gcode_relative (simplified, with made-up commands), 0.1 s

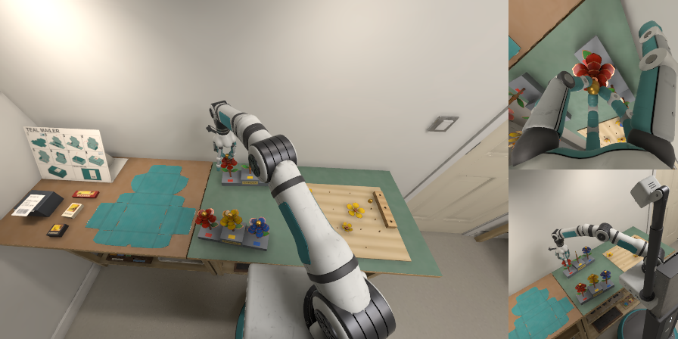R 684 374 208, 0 0 -100, 6 -100 0, 17, tips 0 -16 146, 94 -30 143, 10 14 146, -10 13 147, -94 -30 143. Base. Camera 21 195 894, 64 4 -76, 7 -100 0

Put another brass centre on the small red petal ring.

G91 G1 X-0.2 Y-0.8 Z-0.3 A0.0 B0.0 C0.0 S2.5
M100 (middle) 1.3 0.1 0.6
